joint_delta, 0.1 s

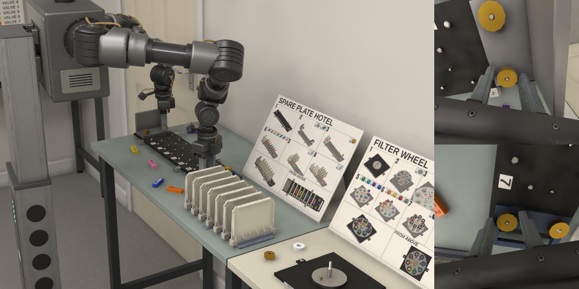R joints 86 26 -127 107 -53 -15 -134, 436 -218 42, 0 0 -100, 85 52 0, 38. L joints 69 38 -98 102 -73 -20 134, 450 265 43, 0 0 -100, 30 95 0, 38. Torso joints 880. Base. Camera -341 -2093 947, 37 85 -37, 92 -40 0

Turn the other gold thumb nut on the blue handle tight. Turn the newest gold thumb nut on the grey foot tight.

R512489472499526507273501 L490500515497490494725499 T502 B500500500
